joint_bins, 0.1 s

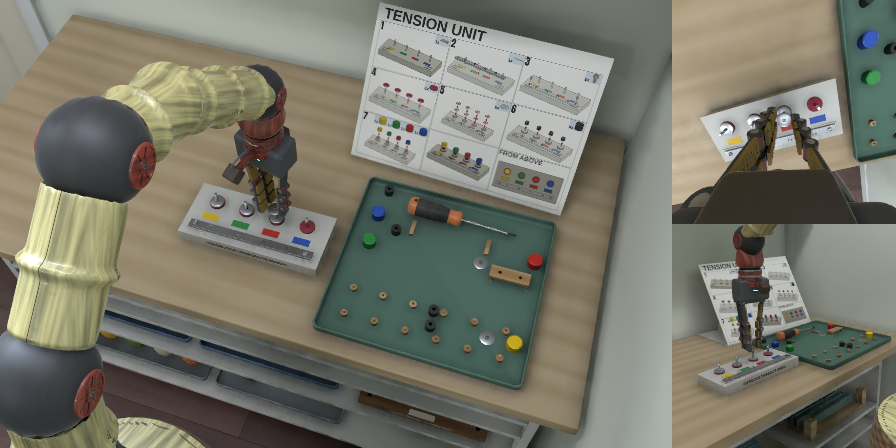R joints -17 13 30 88 0 48 13, 579 176 82, 0 1 -100, 7 -100 -1, 24. Torso joints 141. Camera 35 -401 1153, 44 35 -83, 60 -80 -3

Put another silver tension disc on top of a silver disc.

128 128 128 128 128 128 128 43 128
